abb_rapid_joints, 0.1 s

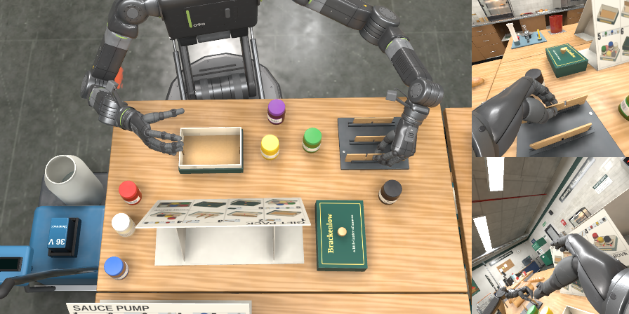R joints 28 34 -1 123 -90 34 -139, 483 -133 250, 10 99 4, 91 -10 41, 96, tips 15 -12 123, 21 106 124, 4 106 125, -13 107 122, -28 104 102. L joints 55 59 -23 73 93 -71 -2, 584 411 53, -2 -50 -87, -99 14 -5, 1, tips 15 -38 125, 24 -54 126, 6 -54 126, -10 -40 66, -22 -39 60. Torso joints 185. Base. Camera 1119 -21 1530, -38 1 -93, 16 99 -5
T_ROB_R: MoveAbsJ [28.4,33.8,-1.4,123.2,-89.7,33.8,-138.7], vmax, fine, tool0;
T_ROB_R: g_MoveTo 96.0;
T_ROB_R: Set_thumb [15.0,-12.0,123.1];
T_ROB_R: Set_index [21.1,105.7,124.2];
T_ROB_R: Set_middle [4.0,106.3,125.3];
T_ROB_R: Set_ring [-12.5,106.7,121.6];
T_ROB_R: Set_little [-28.1,104.4,102.2];
T_ROB_L: MoveAbsJ [55.3,58.6,-22.9,72.9,92.9,-71.4,-2.1], vmax, fine, tool0;
T_ROB_L: g_MoveTo 1.2;
T_ROB_L: Set_thumb [15.0,-37.8,124.8];
T_ROB_L: Set_index [23.9,-53.5,125.5];
T_ROB_L: Set_middle [6.4,-54.5,125.6];
T_ROB_L: Set_ring [-10.2,-39.8,66.2];
T_ROB_L: Set_little [-21.6,-38.9,59.6];
Set_torso [184.9];
Set_base [0.0,0.0,0.0];

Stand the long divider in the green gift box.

T_ROB_L: MoveAbsJ [55.2,58.6,-22.9,72.9,92.9,-71.4,-2.0], vmax, fine, tool0;
T_ROB_L: g_MoveTo 0.0;
T_ROB_L: Set_thumb [16.0,-47.8,121.8];
T_ROB_L: Set_index [22.9,-51.5,124.5];
T_ROB_L: Set_middle [5.4,-48.5,123.6];
T_ROB_L: Set_ring [-10.2,-40.8,64.2];
T_ROB_L: Set_little [-20.6,-39.9,57.6];
Set_base [0.2,0.0,0.0];
